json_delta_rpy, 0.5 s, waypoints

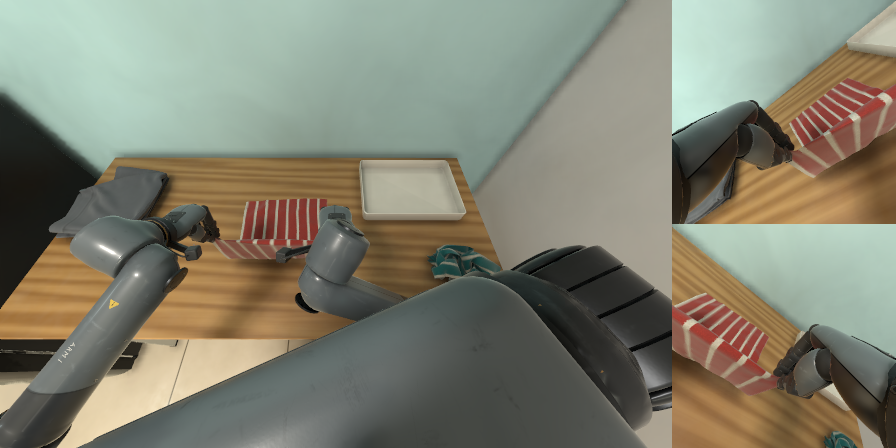R 361 -111 1012, 8 -2 -100, 92 -38 8, 0, tips 11 37 123, 24 48 124, 6 53 126, -13 47 121. L 475 154 1009, 8 -3 -100, -92 37 -9, 0, tips 14 -41 124, 24 -51 125, 6 -51 125, -13 -47 121. Base. Head -22 58. Camera 114 -26 1487, 49 -20 -85, -38 -93 0

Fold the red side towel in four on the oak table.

{"right": {"position": {"x": 24.6, "y": -6.5, "z": -2.1}, "rotation": {"roll": 0.2, "pitch": 0.5, "yaw": 0.6}, "thumb": {"thumb_x": 11.9, "thumb_y": 41.2, "thumb_z": -22.6}, "index": {"index_x": -1.7, "index_y": -23.0, "index_z": -12.7}, "middle": {"middle_x": 0.0, "middle_y": -16.2, "middle_z": -9.0}, "ring": {"ring_x": -0.4, "ring_y": -0.1, "ring_z": 0.0}}, "left": {"position": {"x": 20.2, "y": -5.3, "z": -7.3}, "rotation": {"roll": 0.2, "pitch": 0.5, "yaw": 0.5}, "thumb": {"thumb_x": 9.3, "thumb_y": -41.8, "thumb_z": -24.1}, "index": {"index_x": -2.0, "index_y": 26.5, "index_z": -13.9}, "middle": {"middle_x": 0.0, "middle_y": 12.7, "middle_z": -7.0}, "ring": {"ring_x": -0.2, "ring_y": 0.1, "ring_z": 0.0}}, "head": {"pan": 0.1, "tilt": 0.0}}
